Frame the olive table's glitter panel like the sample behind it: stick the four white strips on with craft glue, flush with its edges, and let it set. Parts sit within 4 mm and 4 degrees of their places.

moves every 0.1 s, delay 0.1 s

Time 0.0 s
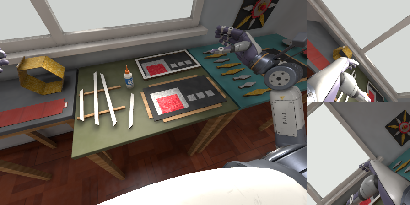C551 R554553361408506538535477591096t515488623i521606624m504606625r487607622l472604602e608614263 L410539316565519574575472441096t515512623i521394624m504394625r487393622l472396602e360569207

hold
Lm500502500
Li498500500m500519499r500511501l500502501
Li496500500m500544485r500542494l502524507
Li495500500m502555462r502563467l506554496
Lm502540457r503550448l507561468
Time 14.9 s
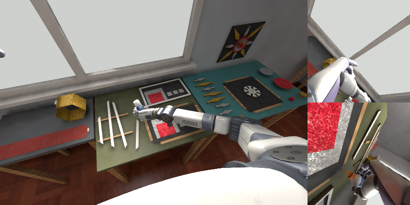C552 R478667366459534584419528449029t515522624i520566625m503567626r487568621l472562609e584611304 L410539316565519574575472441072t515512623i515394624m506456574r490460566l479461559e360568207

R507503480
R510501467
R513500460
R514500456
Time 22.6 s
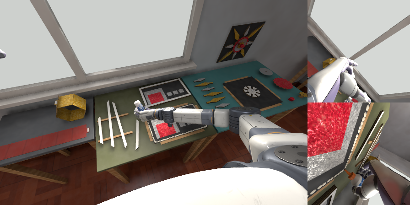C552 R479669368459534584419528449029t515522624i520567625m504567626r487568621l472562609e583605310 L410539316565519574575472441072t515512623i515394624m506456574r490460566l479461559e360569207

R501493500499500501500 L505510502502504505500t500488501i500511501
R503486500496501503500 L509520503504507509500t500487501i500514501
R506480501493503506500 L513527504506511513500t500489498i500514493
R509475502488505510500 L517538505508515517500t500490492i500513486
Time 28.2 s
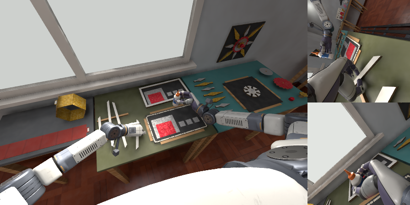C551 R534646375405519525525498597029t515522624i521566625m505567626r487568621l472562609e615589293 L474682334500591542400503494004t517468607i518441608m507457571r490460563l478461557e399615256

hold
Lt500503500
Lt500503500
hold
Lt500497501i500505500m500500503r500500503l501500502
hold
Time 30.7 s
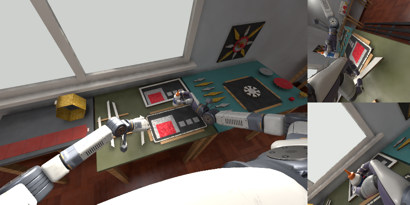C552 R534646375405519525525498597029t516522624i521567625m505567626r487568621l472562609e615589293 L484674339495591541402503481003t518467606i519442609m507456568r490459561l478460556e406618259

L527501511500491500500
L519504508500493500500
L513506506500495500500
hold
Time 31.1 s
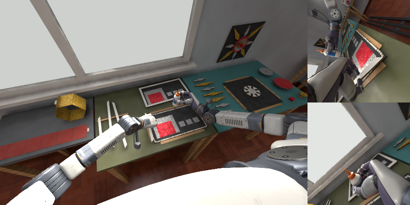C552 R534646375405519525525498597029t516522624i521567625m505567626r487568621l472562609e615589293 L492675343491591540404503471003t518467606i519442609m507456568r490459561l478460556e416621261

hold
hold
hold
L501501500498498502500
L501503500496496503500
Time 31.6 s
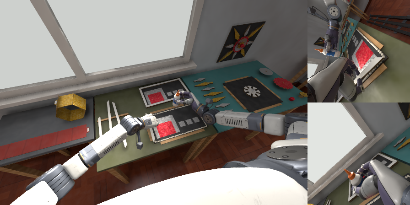C551 R534646375405519525525498597029t516522624i521567625m505567626r487568621l472562609e615589293 L493675343491591540404503471003t518467606i519442609m507456568r490459561l478460556e417622261

L502505500496496503500
L500507499
L500508499
L500508500
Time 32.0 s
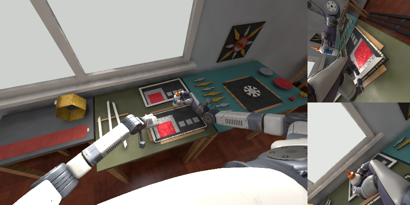C552 R534647375405519525525498597029t516522624i521567625m505567626r487568621l472562609e615589293 L493677343486592536406499467003t518467606i519442609m507456568r490459561l478460556e419622261

Rt501528492 L500507500
L500506500
L500504500
hold
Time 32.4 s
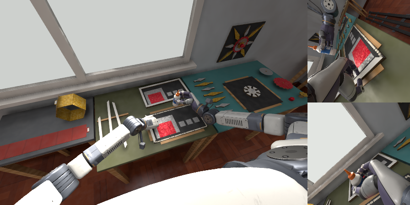C552 R534646375405519525525498597029t515522624i521566625m505567626r487568621l472562609e615589293 L493680343486592536406499467003t518467606i519442609m507456568r490459561l478460556e420623261

hold
Lt500499499
Lt500499500i500501500
Lt500501500i500499500
Lt500504500i500497500
Li500497500
Lt500501500i499496500m500500501r500500501l500500501
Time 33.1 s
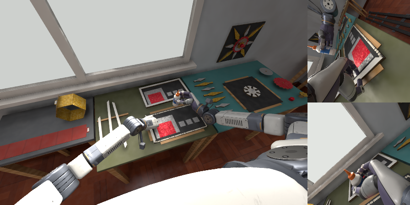C552 R534646375405519525525498597029t515522625i521566625m505567626r487568621l472562609e615589293 L493680343486592536406499467007t518470606i519440609m507456568r490459561l478460556e420623261

Lt500503500i499494499m500500503r500500502l500500502
L501497499i499495499m500500504
L500493499t499503500i499496499m500500504r500500502l500500502
R499500500 L498487499t499502500r500500502
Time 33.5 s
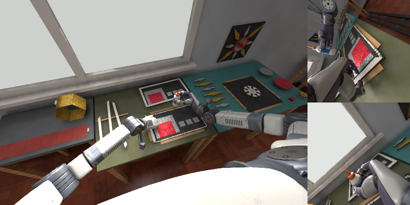C552 R534646375405519525525498597029t515522625i521566625m505567626r487568621l472562609e615589293 L493680343486592536406499467013t518473606i518434608m507457572r490459563l478460557e420622261

R496500499 L494481498
R487501499 L485475494500498499500r500500502
R477503498499499500500 L474470489501496498500m500500501r500501502l501501501
R463504497 L462469484501495498500
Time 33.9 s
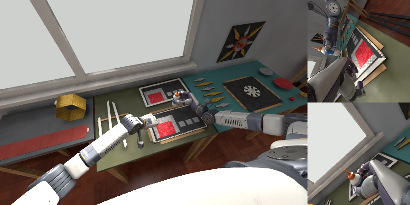C552 R531647375405519525525498597029t515522625i521566625m505567626r487568621l472562609e613591293 L489672341487592536406500465015t517474606i517432607m507457574r490459565l478460558e413621259

R452505496500499500500 L452469479501494497500
R444507495500499500500 L444471476501492497500
R442507495500498499500e470528508 L441473475502492496500
R440508495e467527509 L439474474502492497500
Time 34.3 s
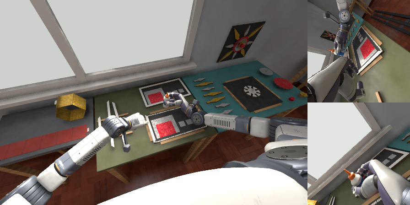C552 R513649373405519523523499597029t515522625i521566625m505567626r487568621l472562609e605602295 L471660333487592537410504457015t517474606i517432607m507457574r491460566l479461559e396618246

R440507495500498499500 L440474474502492497500
R440508494 L440474474502491497500
R441508495500498500500 L439474474502491496500
R443510495 L439474474501492496500
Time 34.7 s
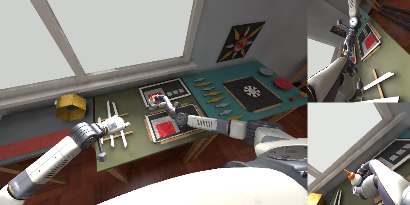C552 R489652371404520521521499598029t515522625i521566625m505567626r487568621l472562609e590612298 L447650323487592538415510447015t517474606i517432607m507457574r491460566l479461559e378608228

R448514496500499499500e458518507 L440474475501492496500
R457519496e461514506 L440474475502492497500
R468521498e467511504 L440474475502492497500
R481521498500499500500e475509501 L440474474502492497500
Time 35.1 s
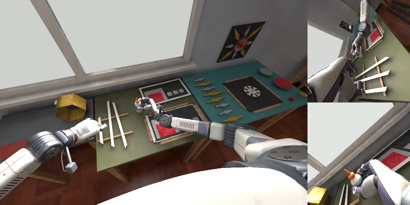C552 R471658370404520519519499598029t515522625i521566625m505567626r487568621l472562609e575618300 L424640314488591539422515439015t517474606i517432607m507457574r491460566l479461559e365587211

R491518499 L442474474501492496500
R498514500 L446476476501492497500
R500509500 L452479479501493497500
R500505500 L458483482501494498500
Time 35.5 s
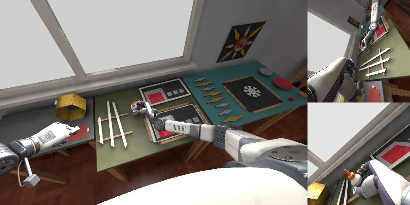C551 R467665370404520518518499598029t515522625i521566625m505567626r487568621l472562609e570620300 L403630304488591539430520432015t517474606i517432607m507457574r491460566l479461559e360559199

R500503500 L464485486501495498500
R500502500 L469487488501496498500
L474489489501496498500e506482487
R500501500 L477490491501497499500
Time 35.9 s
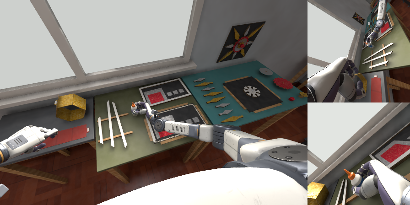C552 R467666370404520518519499598029t515522625i521566625m505567626r487568621l472562609e570620300 L389625299488591540435523428015t517474606i517432607m507457574r491460566l479461559e362545193

Rt500528491r501497499 L484492493501498499500
L491496496
hold
hold
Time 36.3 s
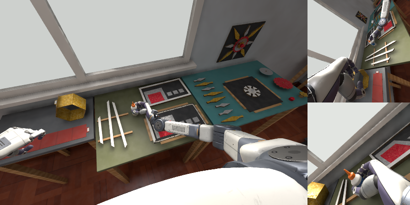C551 R467665370404520518518499598029t515522624i521566625m505567626r488568621l472562609e570620300 L383622297488591541437525426015t517474606i517432607m507457574r491460566l479461559e363544190

hold
hold
Rt500522495i499488497m500492497r500498500
R500502500t500507499i500496499m500497499r500499500
Rt500499500i500501500m500501500r500501500l500501500
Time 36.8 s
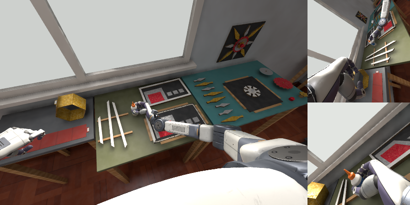C551 R467665370404520518519499598030t516521625i521567625m505567626r488568621l472562609e570620300 L383622297488591541437524426015t517474606i517432607m507457574r491460566l479461559e363544190

Rt500497500i500503500m500503500r500503500l500504500
Rt499496500i500505500m500505500r500506500l500506500
Rt499486499i500518499m500516499r500516500l500519501
Rt499486499i500517500m500517499l500523500
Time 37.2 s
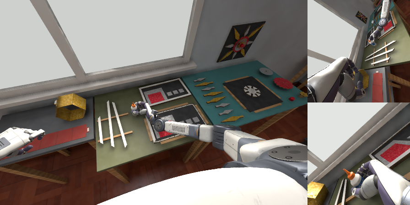C552 R467666370404520518518499598045t515515625i521575625m505575626r488575621l472571610e570620300 L384622296488591541437524426015t517474606i517432607m507457574r491460566l479461559e363544190

Rt500491500r500511500l500517499
Rt500498500r500505500l501508498
hold
Rt500501500
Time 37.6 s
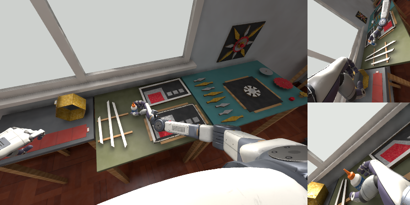C552 R467666370404520518518499598065t515506624i521586625m505587625r488587621l473589609e570620300 L384622296488591541437524426015t517474606i517432607m507457574r491460566l479461559e363544190

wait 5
R501499500
R504498500
R508495499
R517490497
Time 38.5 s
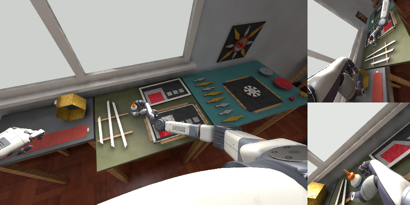C552 R468665370404520518518499598065t515507624i521586625m505587625r488587621l473589609e571620300 L384622296488591541437524426015t517474606i517432607m507457574r491460566l479461559e363544190

R525485495
R532482494e536487495
R533481494e536484496
R527484495
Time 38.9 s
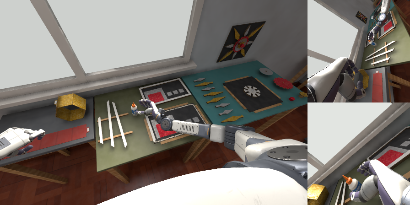C551 R479659368404520519519499598065t515507624i521586625m505587625r488587621l473589609e583616298 L384622297488591541437524426015t517474606i517432607m507457574r491460566l479461559e363544190

R518489496
R508494498
hold
hold
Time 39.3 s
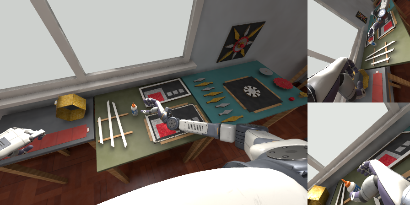C551 R484656366404520518519499598065t515507624i521586625m505587625r488587621l473589609e589613297 L384622297488591541437524426015t517474606i517432607m507457574r491460566l479461559e363544190

hold
Ri499501500m499499500
Rt500496501i498506501m499488498r500494499l500498501
Rt500489500i496513500m500467481r500473490l502481502
Rt500484499i495516498m502461463r502456466l506457488
Rt500486498i496512497m503472458r502463451l507452462
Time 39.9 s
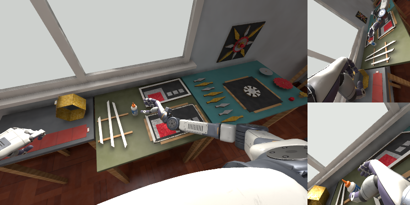C551 R484656366404520518518499598065t515499625i518597626m504562613r488567615l474576611e589614297 L384622297488591541437524426015t517474606i517432607m507457574r491460566l479461559e363544190

Ri498506498r502483458l503473452
Rl500494467
Rm500500494l500502489
Rl501500498
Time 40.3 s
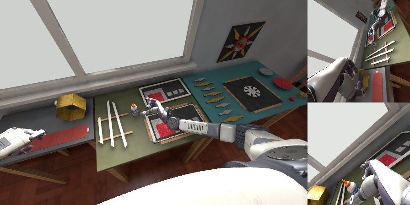C551 R484656366404520518518499598071t515488623i515605624m506543578r490540567l478538563e589614297 L384622296488591541437524426015t517474606i517432607m507457574r491460566l479461559e363544190

Rl501500498
hold
R499498500500499499500t500510501i500484500l500501498
R496495499502498498500t500511501i500482497
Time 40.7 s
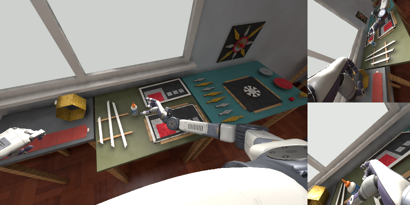C551 R483656366404520518518499598067t515490624i515601624m506544575r490540566l479539561e589613297 L384622296488591541437524426015t517474606i517432607m507457574r491460566l479461559e363544190

R492489497506495495500t500513501i500484493
R487483494510492492500t500510496i501486484
R481478493513489489500t500512490i501489487
R475476490517486486500t501513483i501490492
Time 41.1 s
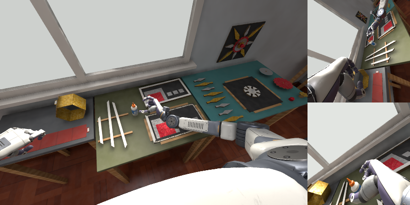C551 R479651364405528512508486599038t515507621i516577610m506544575r490540566l479539560e589611300 L384622297488591541437524426015t517474606i517432607m507457574r491460566l479461559e363544190

R472478489519484484500t501510486i501491498
R470484488520483483500t501510492i501495500
R469490488521483483500t501510497i501496500
R469497487521482482500t500502499i501496499m500500499r500500499l500500499
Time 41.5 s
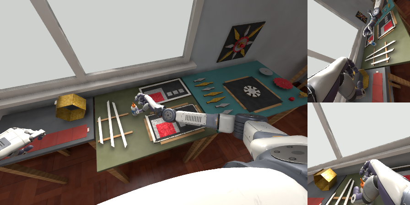C551 R468645360411546502482462591020t517521607i517570608m506544575r490540566l479539560e586607306 L384622296488591541437524426015t517474606i517432607m507457574r491460566l479461559e363544190

R469502486521482482500i500499500
R469506486521482482500t500501500
R469509486521483483500
R468510486521483483500t501505500r500500501
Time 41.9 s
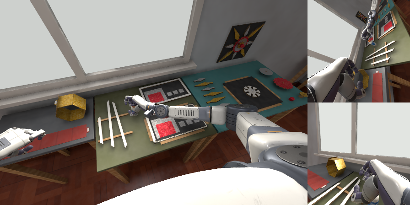C551 R456647354425566498452447570018t517523607i517568608m506544574r490540565l478539559e578602315 L383622296488591541437524426015t517474606i517432607m507457574r491460566l479461559e363544190

R467512486521483482500t500504499i500495498r500501500
R467513486521482482500t500502500i500499500r500500501
R468516486521482482500i500501500m500500501
R469517485520482482500
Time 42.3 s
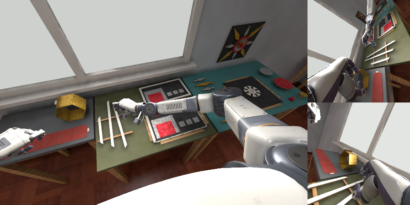C552 R445653349442582503426446540014t517526606i517567607m506544574r490540566l478539559e563592326 L384622296488591540437524426015t517474606i517432607m507457574r491460566l479461559e363544190

R469517484521483482500
R469518485521483482500
R468519485521483482500
R468520484521482482500
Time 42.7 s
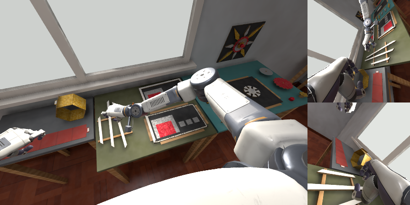C552 R433660343460590516409459508015t517526607i517568607m506544575r490540566l478539559e540577333 L383622296488591540437524426015t517474606i517432607m507457574r491460566l479461559e363544190

R469520484521483482500
R470520485521484483500e430477481
R473518486519485484500e439486477
R477517487516487486500e451494476
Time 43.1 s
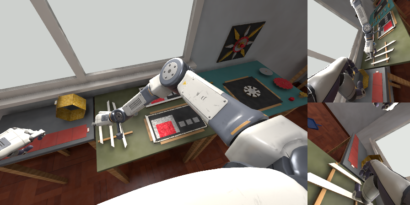C551 R422668339476591534404482479015t517526607i517568607m506544575r490540566l478539559e513568327 L384622296488591540437524426015t517474606i517432607m507457574r491460566l479461559e363544190

R482514490512490490500e461497478
R488510494508493494500e475500484
R493506496504496496500e486500490
hold
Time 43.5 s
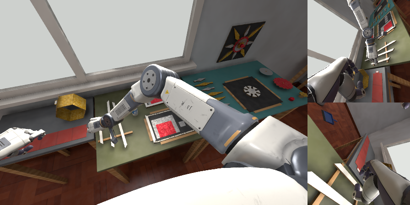C551 R417672336481588543406496467015t517526607i517568607m506544575r490540566l478539559e502568321 L384622296488591541437524426015t517474606i517432607m507457574r491460566l479461559e363544190

hold
hold
hold
R499506503501500500500
R498512506e505520499
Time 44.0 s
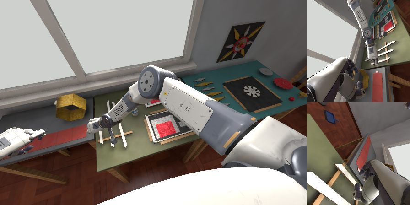C551 R417672336481588543406496467015t517526607i517568607m506544575r490540566l478539559e501569320 L384622296488591541437524426015t517474606i517432607m507457574r491460566l479461559e363544190

R497518507
R497518509t500505500i500495500 L500500500
R497515507
R498510505t501504500i501495500
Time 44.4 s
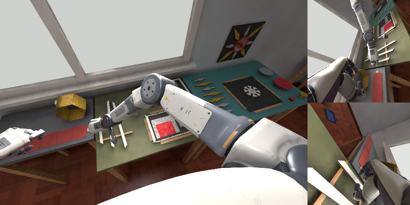C552 R416678339482588544406497467011t517528607i517566608m506544575r490540566l478539559e503578318 L384622296488591541437524426015t517474606i517432607m507457574r491460566l479461559e363544190

Ri501495500
Ri500495500
Rt500502500i500495500
Rt500503500i501495500
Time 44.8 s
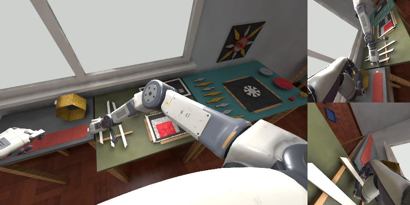C551 R415680340481588544406497467006t518531607i518560608m506544575r490540566l478539559e504580318 L384622296488591541437524426015t517474606i517432607m507457574r491460566l479461559e363544190

Rt500500499i500499500
Rt500501498i500498498m500500498r500501498l501500499
Rm500500497r500500497l501500498
Rt500503499i500497499m500500497r500500497l501500497
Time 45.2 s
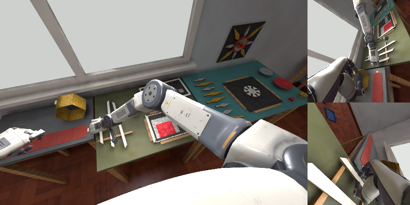C551 R415680340481588544406497467004t518532606i518559608m506544574r490540565l479539559e504580318 L384622296488591541437524426015t517474606i517432607m507457574r491460566l479461559e363544190

Rm500500497r500500497
Rm500500497l500501498
Rm500500497r500501498
R500499500
R500496500
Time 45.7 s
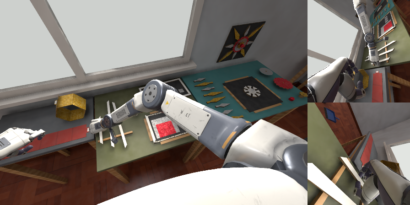C551 R415680340481588544406497467003t518533606i518559608m506544569r490541562l479540555e504580318 L384622296488591541437524426015t517474606i517432607m507457574r491460566l479461559e363544190

R503491501
R508485502
R517480504e515474517
R527474505e524468523
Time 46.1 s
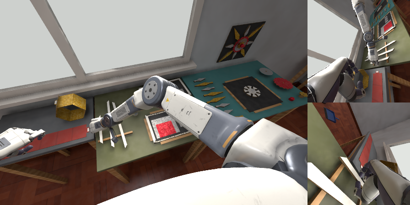C551 R417676340481588544406496467003t518533606i518559608m506544568r490541561l479540555e506574321 L384622296488591541437524426015t517474606i517432607m507457574r491460566l479461559e363544190

R538470508e535467528
R547468509e541462527
R554468511e547462525
R556468511499500501500e551463521
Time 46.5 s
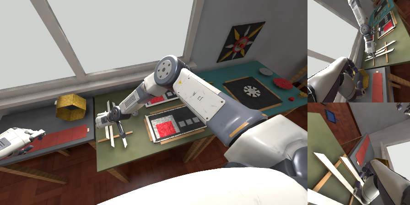C552 R432665343481588544406496467003t518533606i518559608m506544568r490541561l479540555e521560331 L384622296488591541437524426015t517474606i517432607m507457574r491460566l479461559e363544190

R558468511e553464516
R558468511e558467512
R559471511e561473508
R559475511e564478503
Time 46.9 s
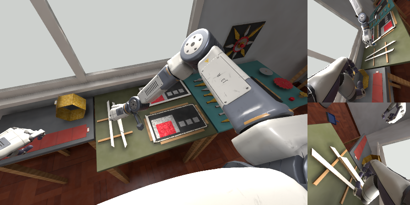C552 R454653347480588544406495467003t518533606i518559608m506544568r490541561l479540555e543547337 L384622296488591541437524426015t517474606i517432607m507457574r491460566l479461559e363544190

R561482512e566487499
R562490512499501500500e568497494
R562497513e571507489
R563507512
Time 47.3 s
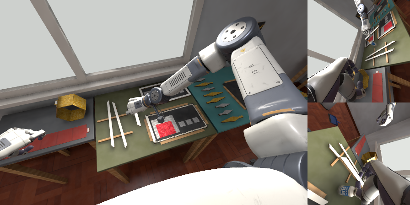C551 R478646351480588543406495468003t518533606i518559608m506544568r490541561l479540555e569545335 L384622297488591541437525426015t517474606i517432607m507457574r491460566l479461559e363544190

R564512512
R564516512
R564519512
R564520512
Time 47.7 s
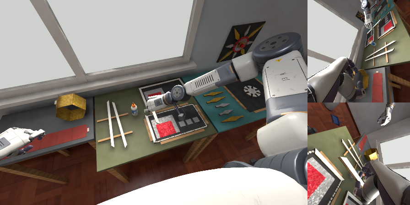C552 R502650356480588543405495468003t518533606i518559608m506544568r490541561l479540555e595556324 L384622296488591541437524426015t517474606i517432607m507457574r491460566l479461559e363544190

R565520512e550535458
R564519513500501501500e539529461
R562519512
R562519512
